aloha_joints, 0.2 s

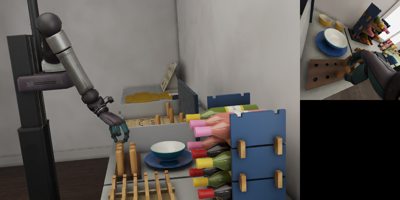R joints 76 71 25 115 -5 -39 -36, 378 -311 126, 9 -6 -99, 82 -56 11, 35, tips 15 22 124, 24 72 125, 6 71 125, -10 40 66, -21 39 60. Torso joints 872. Base. Camera 497 -1664 556, 2 98 -19, 100 -4 -8
[1.331, 1.242, 0.433, 2.002, -0.084, -0.685, -0.628, 0.36, 0.015, 0.022, 0.124, 0.024, 0.072, 0.125, 0.006, 0.071, 0.125, -0.010, 0.040, 0.066, -0.021, 0.039, 0.060, 0.872, 0.000, 0.000, 0.000]

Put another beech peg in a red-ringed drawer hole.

[1.323, 1.298, 0.419, 1.970, -0.103, -0.709, -0.626, 0.36, 0.015, 0.022, 0.125, 0.024, 0.072, 0.125, 0.006, 0.072, 0.125, -0.010, 0.040, 0.066, -0.021, 0.039, 0.060, 0.872, 0.000, 0.000, 0.000]
